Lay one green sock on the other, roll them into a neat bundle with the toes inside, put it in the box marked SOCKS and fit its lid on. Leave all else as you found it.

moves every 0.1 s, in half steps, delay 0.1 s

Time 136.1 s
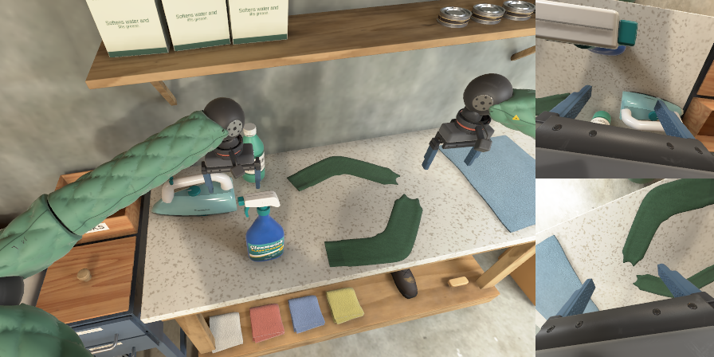C548 R621653393500600500400500490110e713616308 L477653376500600500400500490110e386618291

R500498497 L500498497
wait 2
Re492496512 Le505500510
Re495492512 Le502496510
hold
Re495490512 Le502494510
Re495486512 L499500499e502490510
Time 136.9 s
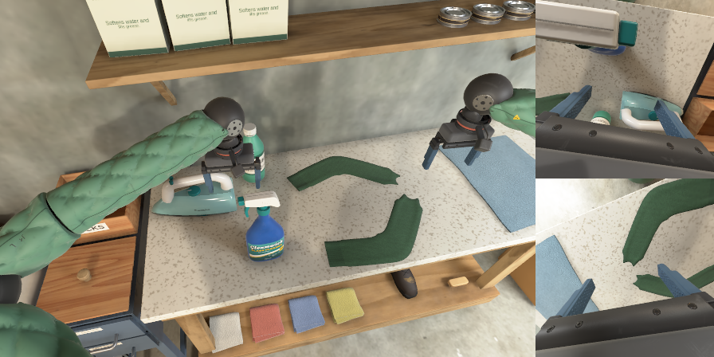C548 R621653393500600500400500490110e714615308 L477653376500600500400500490110e385617291

Re495482512 L499498499e502486510
Re496484513 Le501488511
Re496482513 Le501486511
R499498499e496480513 Le501482511
Re496478513 Le501482511
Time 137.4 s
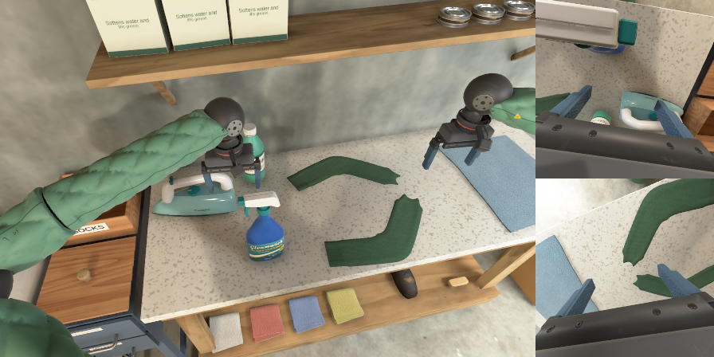C548 R621653393500600500400500490110e714610308 L477653376500600500400500490110e384612292

Re496476513 Le501480511
Re496476513 Le501480511
Re496476513 Le501480511
Re496474513 L500498497e501478511
Re495474514 Le502478513
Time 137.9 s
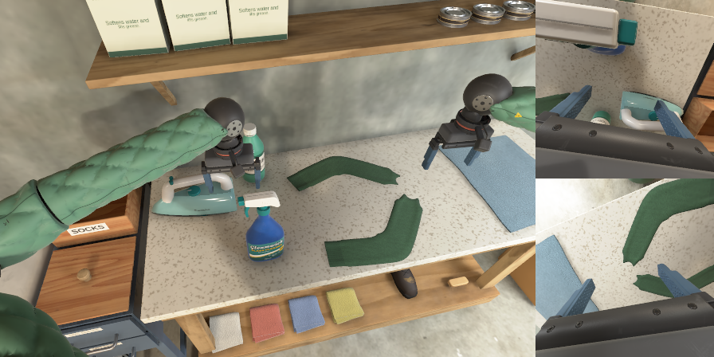C548 R621653394500600500400500490110e716604309 L477653376500600500400500490110e383606292

Re495476514 Le502480513
Re495476514 Le502480513
Re495474514 Le502480513
R498498496e494474516 Le502478513
Re494474516 Le503478514
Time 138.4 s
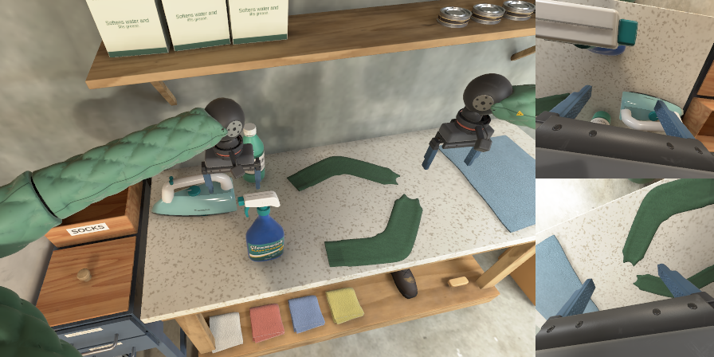C548 R621653394500600499400500490110e716597309 L477653376500600500400500490110e382600293

Re494472516 Le503478514
Re494470516 Le503476514
Re492470517 Le503474514
Re492470517 Le503474514
Re491470516 Le503476514
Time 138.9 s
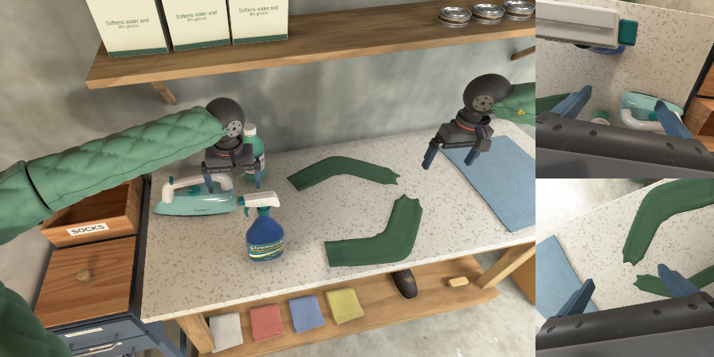C548 R621653393500600500400500490110e717589310 L477653376500600500400500490110e382592294

Re491472516 Le503476514
Re491474516 Le505478515
Re489472517 Le505478515
R500496497e489472517 L500496497e505478515
Re489476517 Le506480514
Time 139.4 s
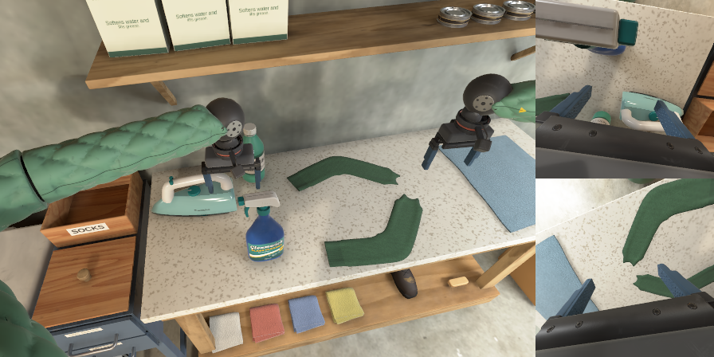C548 R621653393500600499400500490110e717581312 L477653376500600500400500490110e381585295

Re489482517 Le506486514
Re489486517 Le506490514
R499494499
Re489490515 Le508492512
Re489490515 Le508492512
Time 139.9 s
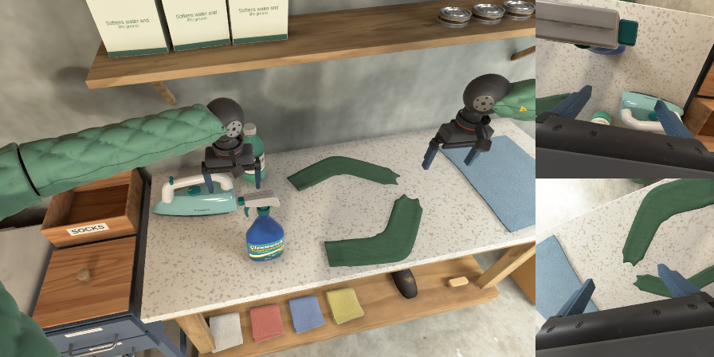C548 R621654393500600499400500490110e717576313 L477654376500600500400500490110e381581295

L499492499
Re489496515 Le506500511
hold
L500496497
hold
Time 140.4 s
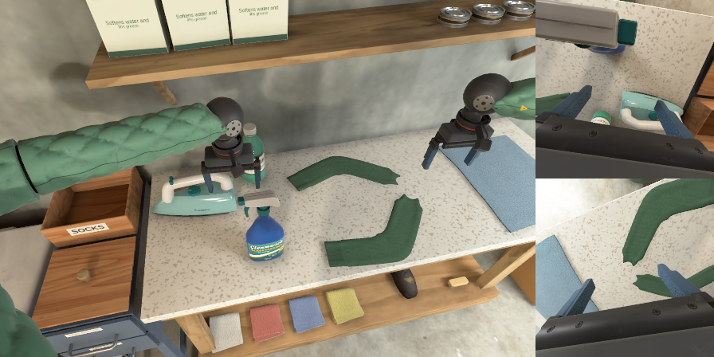C548 R621653393500600500400500490110e717574313 L477653376500600500400500490110e381579296

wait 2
R500494494 L498496496
R498496490 L497496492 B502499500
R494496486 L495496487 B505497500
R494498483 L494498483 B507495501
R493498480 L493500480 B509494501
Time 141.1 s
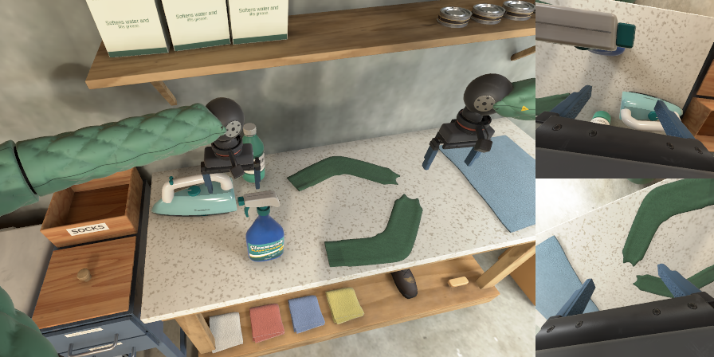C548 R621653393500600500400500490110e718574314 L477653376500600500400500490110e381579296

R493498475 L493498478 B511494501
R492496471 L490496475 B512493501
R489496468 L489496471 B513492501
R489496468 L489496471500502500500 B513492501
R492496471500502500500 L490496472 B513492501
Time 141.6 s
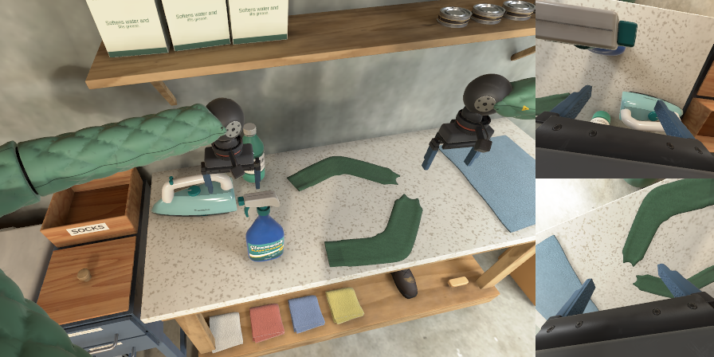C548 R621653393500600500401500490110e721574319 L477653376500600500401500490110e380580296

R490496472 L490496475 B512492501
R492496476e492494509 L490498478 B511493501
R493496478 L492498479 B509495501
R493496480 L494496483 B507496501
R495498485 L495496487 B505497500
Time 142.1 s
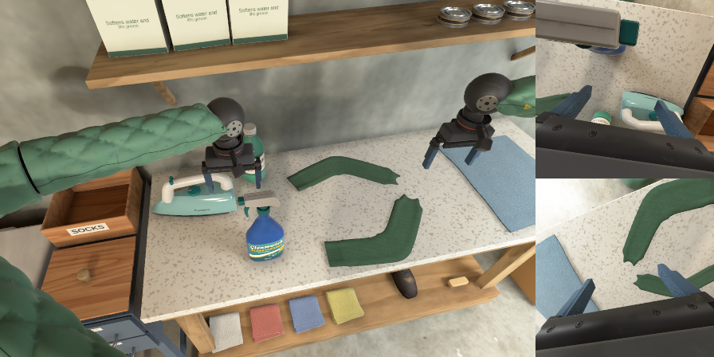C548 R622653393500600500400500491110e725574324 L478653376500600500400500491110e380581297

L497496492
hold
hold
hold
hold
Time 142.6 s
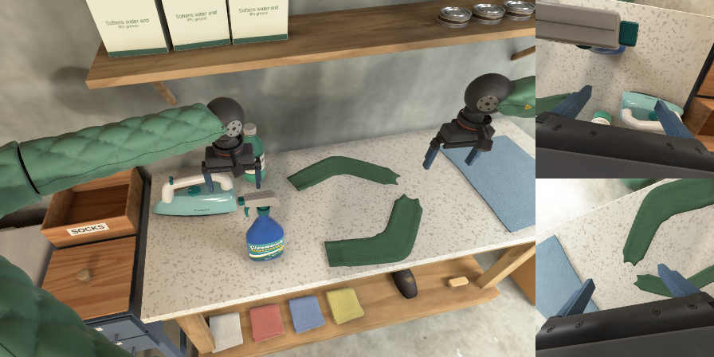C548 R622653393500600500400500490110e726574325 L478653376500600500400500491110e380581297

R484516529500530500460 L538514535500472500460
R469534561500560500460 L577528570500442500460
R464544581500570500460e436500577 L596538590500432500460e586498625
R464544581501572501460e435502571 L598538592500430500460
R466540569503572500460e439506564 L594534583500430500460
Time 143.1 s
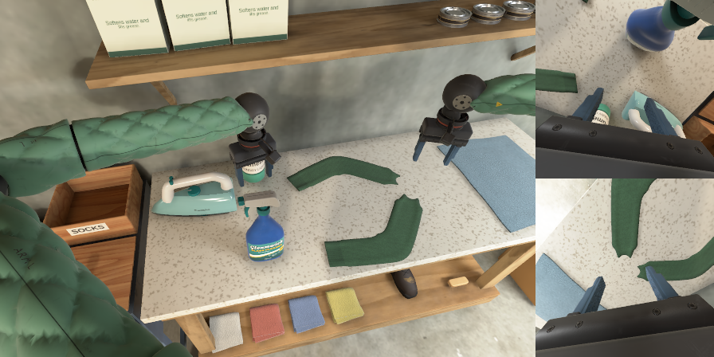C548 R615661406500600499405500531070e718574335 L493660391500600499412500453070e391581314

R469540558503572500460e439512561 L591534575503430500466
R468546552503574500500e442520558 L582536567503430500500
R470556551503574500500e439526558 L575544566503430500500
R475570545501572501500e443532554 L571566568503430500500
R481580539501572501500 L572590569503430500500
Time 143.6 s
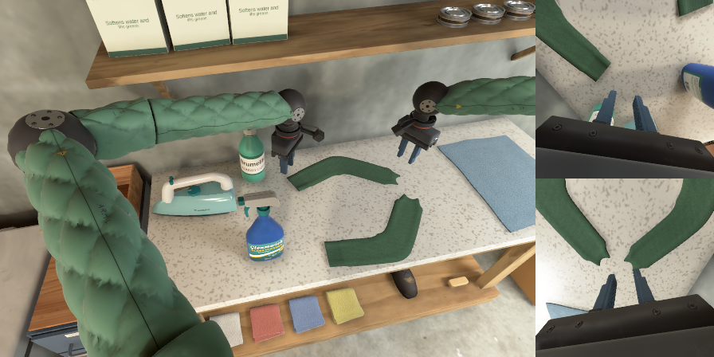C548 R608675422500600500444500583030e705577349 L515671411500600499457499410030e413583338

R486582530503570500500 L564600558501434499500
R488574522501562499500 L549596542501440499500
R491546510500540500500 L525564523503460500500
R493518502501520501500 L510528507503480500500
L500502500
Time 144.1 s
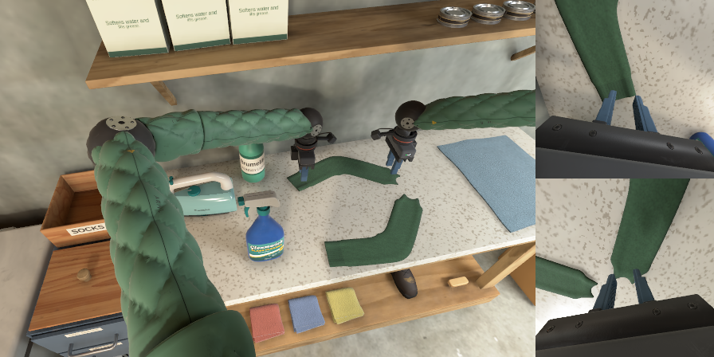C548 R605693429500600499492501600030e696585357 L528693424500600499505499400030e431596351

L500498497
hold
hold
hold
hold
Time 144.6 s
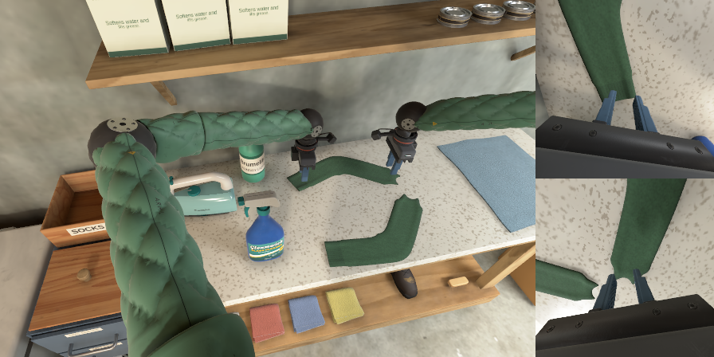C548 R605693429500600500493500600030e696585357 L529693424500600500506500400030e432597352

R497494497 L497496494
R496492496 L497494494
hold
L497496497
hold
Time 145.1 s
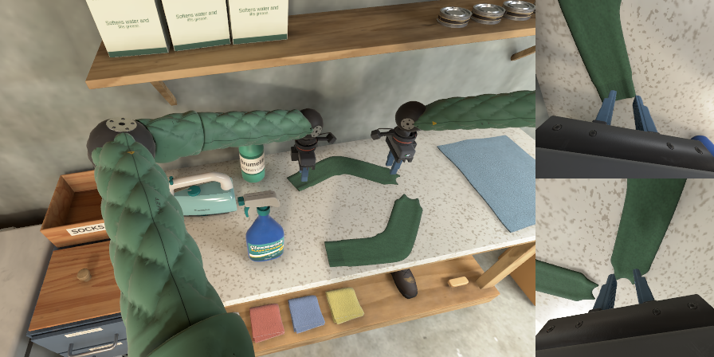C548 R604693429500600500493500600030e696585357 L528693423500600500506500400030e431597351

hold
R498524496e477514517 L499524499e516518512
R498548496501502499500e473530521 L497548497
R498554496e473534521 L497556497
R497540497500500500500e480532517 L499540499
R498524496 L498524496
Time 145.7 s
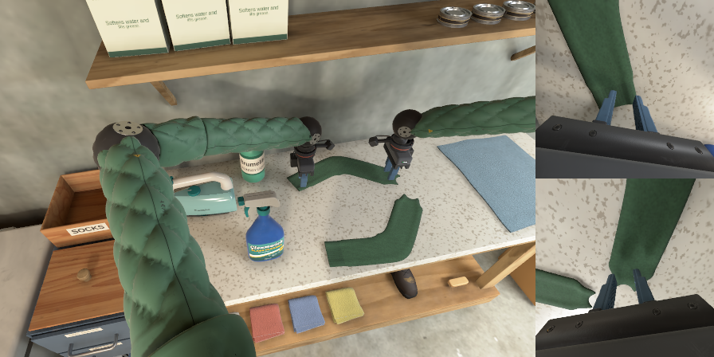C548 R604701429500600500494500600030e694588359 L528701423500600500506500400030e433600352

R501508496 L498508496
hold
L497498497
hold
hold
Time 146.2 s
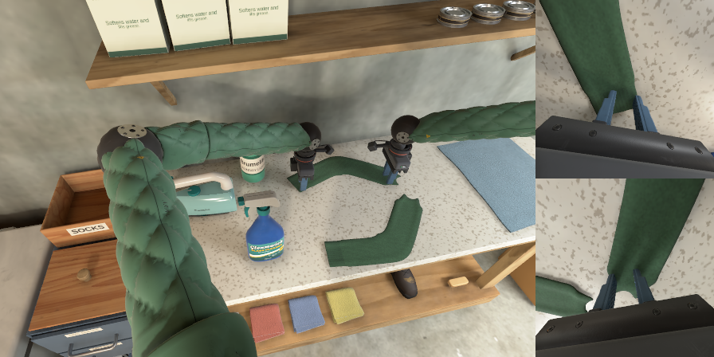C548 R604705429500600500494500600030e693590359 L528705423500600500506500400030e433602352

R499502499 L499502499
R499504499 L499504499
hold
R499504499 L499506499
hold
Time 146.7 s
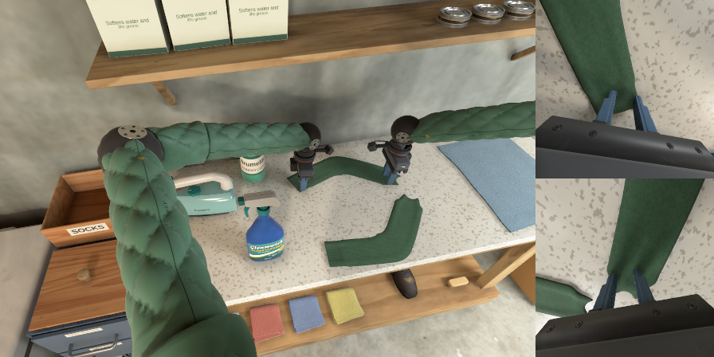C548 R604705429500600500494500600030e693590359 L528705423500600500506500400030e434602353

hold
R499502501500500500490 L499504501500500500490
R499502504500500500490 L499502504500500500490
R497502506500500500490 L497502506500500500490
R497502506 L497502506500500500490
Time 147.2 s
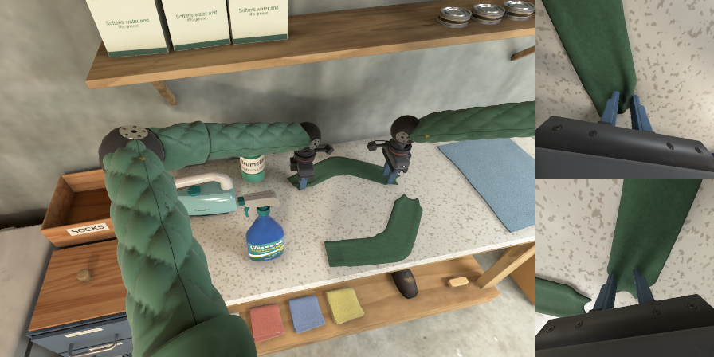C548 R604705430500600500494500600030e693591359 L528705424500600500506500400020e434602353

R499502504500500500490 L497502506500500500490
R499502504500500500490 L497502506500500500495
R499502507500500500491 L497502506
R499498507499500499495 L497498506
R499480507500500497495 L499480507
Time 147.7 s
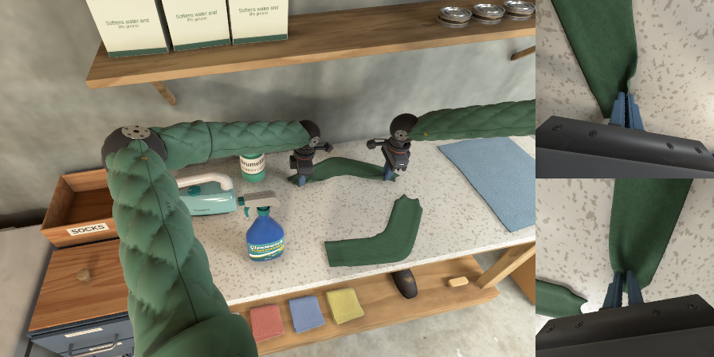C548 R604705432500600500494500600010e692591360 L528705426500600500506500400003e435603353

R497462506501500499500 L499462507
R497456503 L499456504
R499466499 L499466499
R499480499 L499480499
L499492499
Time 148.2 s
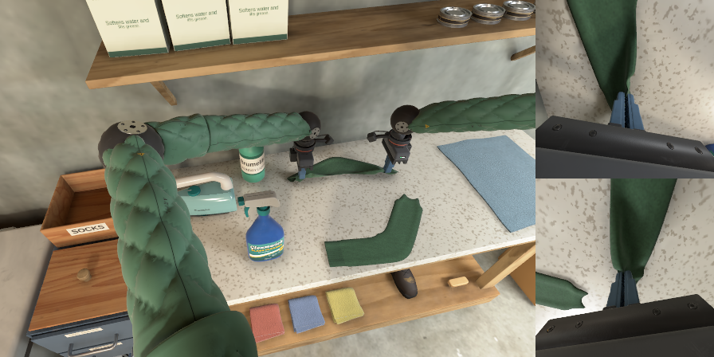C548 R604698434500600500494500600002e693588359 L528698428500600500506500400003e434600353

hold
hold
R499496499
hold
hold
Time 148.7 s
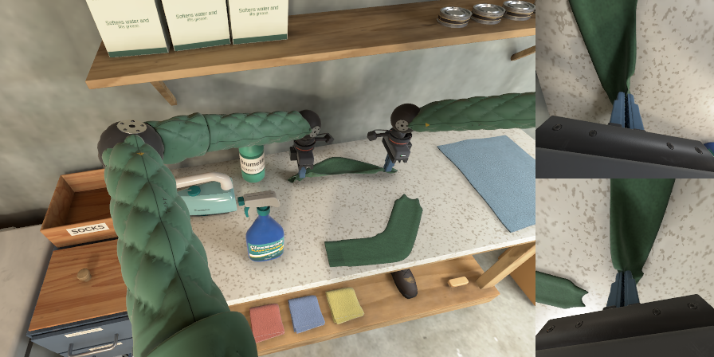C548 R604698434500600500494500600002e692588359 L528698428500600500506500400003e434599353

hold
R500490494499498499500 L500492494499498499500
R507460477491494498500e492486503 L506462478491494498500
R515426457484490496500e493488505 L514426458486490495500e500480500
R520408445481488494500e509468490 L520408445481488494500e497472497
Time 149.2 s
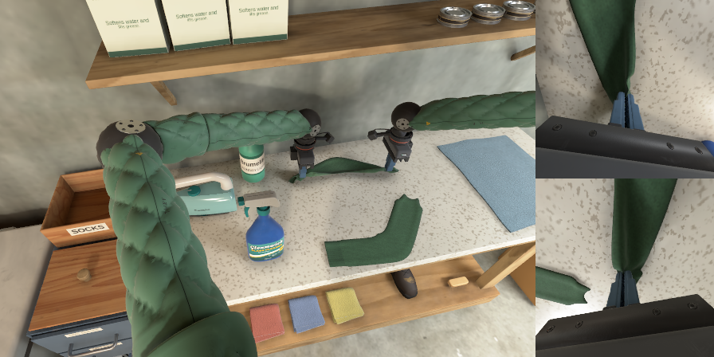C548 R605695432501600498492502600002e693586359 L529695427500600497508497400003e434599353

R521408438480486492500e507464490 L521410438480486492500e494476497
R524424435480486492500e505472491 L525426434480486492500e499490499
R525440434478486494500e509482490 L528438428478486494500e499494499
R525458434478486494500 L533456416478488494500e500500500
R524474438480488492500 L535470408481488494500
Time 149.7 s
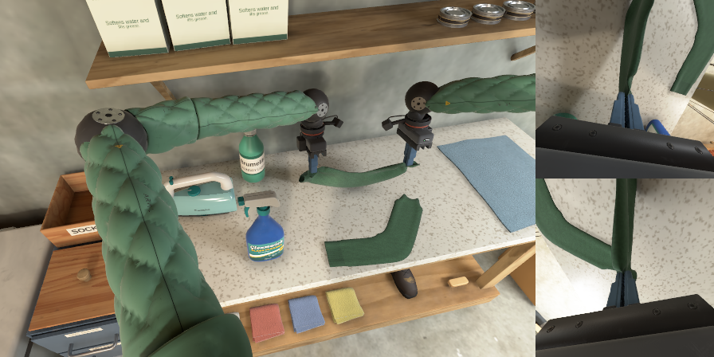C548 R611674417508598481481520596002e700576352 L535674411508598481520480404003e429590350

R524482435480488492500 L541482396481488494500
R522488434481488494500 L542494392481488494500
R523492440484490494500 L538498399484490494500e501510501
R523496442487492494500 L535498408486492495500e516458506
R522496444486492495500 L536498413486492495500e534402510
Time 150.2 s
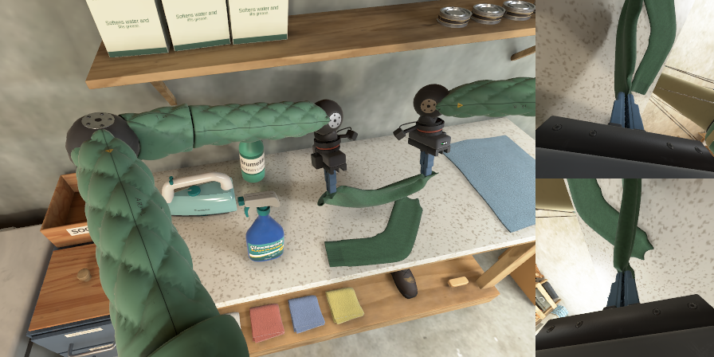C548 R617671401516593467472536589002e705575348 L545671385515593467528464411003e426591348

R524498438483490495500 L539498403484490494500e553378510
R528498431483488495500e506504497 L542498392483488495500e560384509
R528498428484488494500e507502495 L542496389483488495500e558408507
R526496427483488492500e507506495 L542496386483488492500e558426507
R525496428481488494500e507510495 L543500388483488492500e557446509
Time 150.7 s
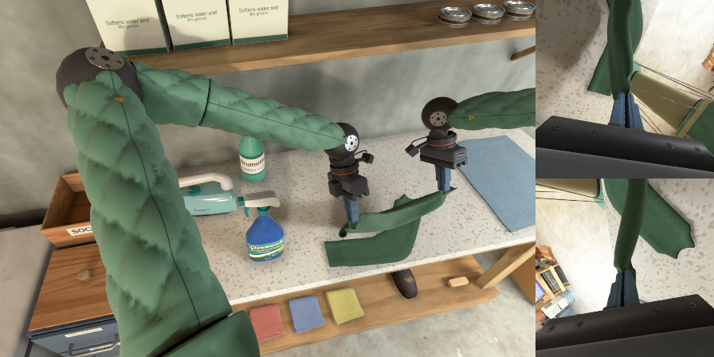C548 R625671384524587456466549580002e710574343 L556670359523587456534451420003e438561349

R525496431481488494500e508508494 L543498388481488494500e556464513
R528498431481488494500e508510494 L546498385481488494500e552476515
R525502437484490494500e506510497 L542502395484488494500e545492516
R516512453486492495500 L529514421486490495500e529516518
R504524474490494496500 L513526453490494496500e514536521
